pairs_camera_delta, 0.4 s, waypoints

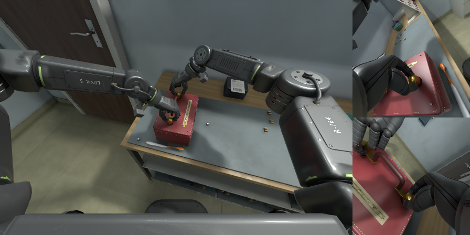R 12 -111 605, 0 62 79, -100 -2 1, 16, tips 14 25 104, 14 53 105, 5 54 104, -8 35 51, -17 34 46. L -25 10 512, 0 61 79, -99 8 -7, 16, tips 10 -25 104, 15 -54 105, 5 -53 105, -8 -34 52, -18 -33 47. Base. Head 0 52. Camera 1308, 0 -61 -79

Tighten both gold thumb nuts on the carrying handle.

R: position x=+1 y=+0 z=+2 rotation rx=+0.1 ry=+23.3 rz=+29.0 grip=-16 thumb thumb_x=+2 thumb_y=+30 thumb_z=-14 index index_x=+3 index_y=-16 index_z=-6 middle middle_x=+0 middle_y=-14 middle_z=-6 ring ring_x=+0 ring_y=+0 ring_z=-2 little little_x=+0 little_y=+0 little_z=-2 | L: position x=+0 y=+1 z=+0 rotation rx=-0.4 ry=+23.6 rz=+30.6 grip=-15 thumb thumb_x=+8 thumb_y=-28 thumb_z=-12 index index_x=+3 index_y=+14 index_z=-5 middle middle_x=+0 middle_y=+16 middle_z=-8 ring ring_x=+0 ring_y=+0 ring_z=-3 little little_x=+0 little_y=-1 little_z=-3 | base forward=+0 left=+0 turn_left=+0.0
